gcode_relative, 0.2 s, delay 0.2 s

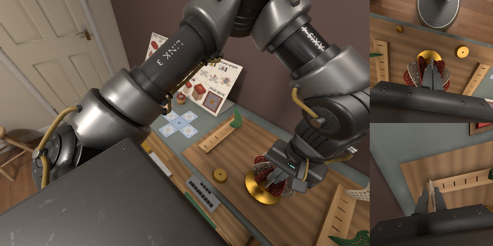R 659 -263 121, 0 0 -100, -100 4 0, 16. L 415 -3 181, 0 0 -100, 4 100 0, 1. Base. Camera 106 58 594, 48 50 -72, 72 -69 0

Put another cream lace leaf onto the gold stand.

T2 G91 G1 X0.0 Y0.0 Z0.0 A0.0 B0.0 C0.0 S0.0
